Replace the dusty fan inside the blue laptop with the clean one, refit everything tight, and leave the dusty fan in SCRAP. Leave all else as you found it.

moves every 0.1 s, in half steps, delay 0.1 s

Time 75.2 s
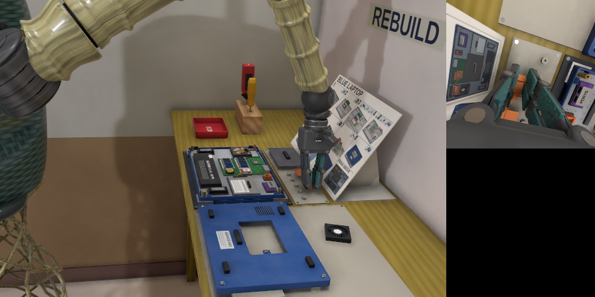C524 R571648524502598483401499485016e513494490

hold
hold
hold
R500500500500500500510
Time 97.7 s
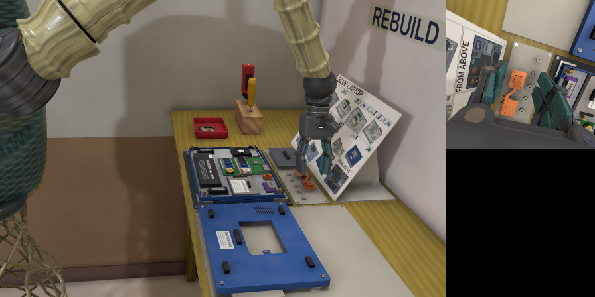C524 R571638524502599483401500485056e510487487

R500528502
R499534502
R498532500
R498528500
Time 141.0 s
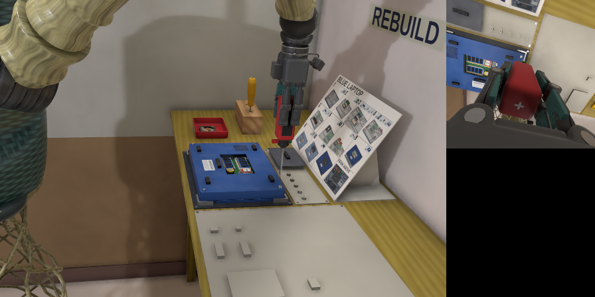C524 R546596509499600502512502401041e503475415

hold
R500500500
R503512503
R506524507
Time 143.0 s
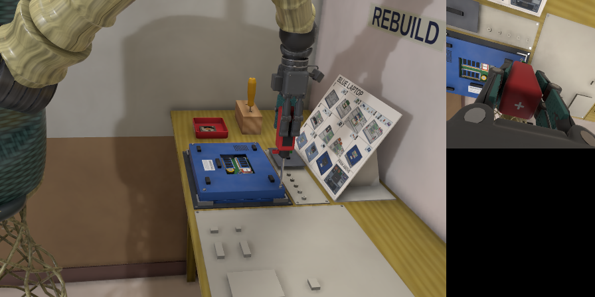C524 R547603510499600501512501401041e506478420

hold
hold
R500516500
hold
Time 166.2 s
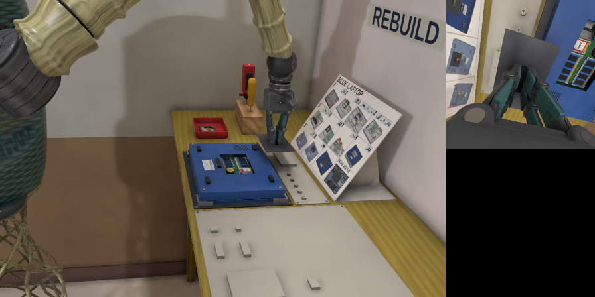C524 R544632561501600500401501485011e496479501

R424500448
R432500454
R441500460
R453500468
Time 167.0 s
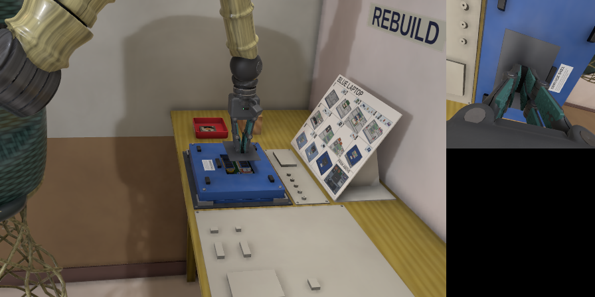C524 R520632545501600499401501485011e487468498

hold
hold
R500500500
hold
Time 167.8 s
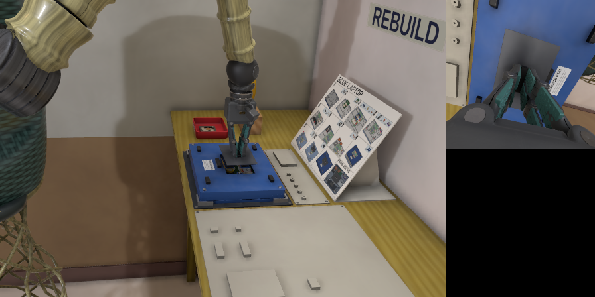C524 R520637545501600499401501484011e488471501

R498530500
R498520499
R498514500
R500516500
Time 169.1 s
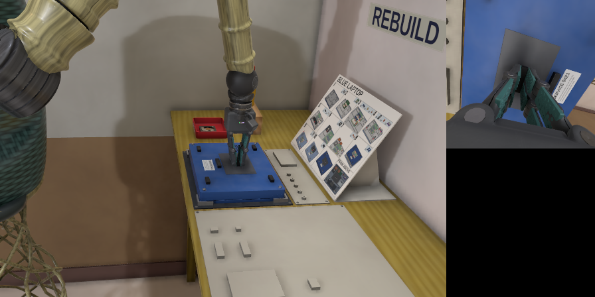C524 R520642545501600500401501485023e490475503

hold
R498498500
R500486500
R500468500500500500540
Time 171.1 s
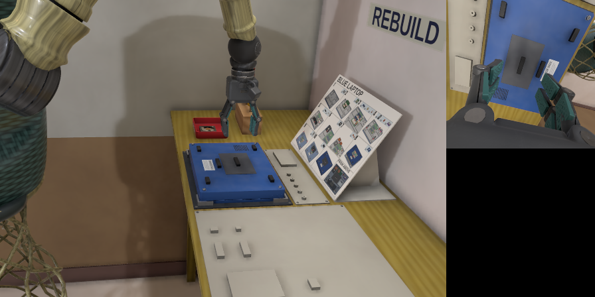C524 R520620545500600500401500485070e482461490

done
